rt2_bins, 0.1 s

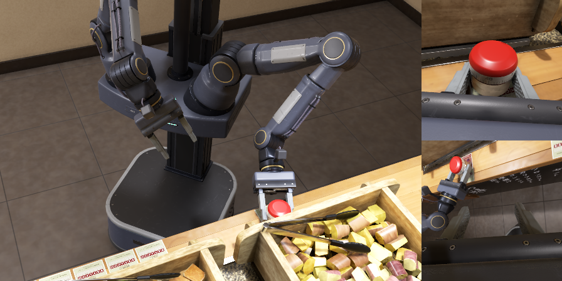R 448 197 196, 4 61 -79, 61 -64 -46, 71. L 423 476 21, 85 40 -35, 43 -90 0, 61. Camera 1330 550 1135, -69 -21 -69, -35 93 7

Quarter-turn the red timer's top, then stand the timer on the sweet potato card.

0 128 128 128 128 128 128 90 128 128 128 128 128 128 60
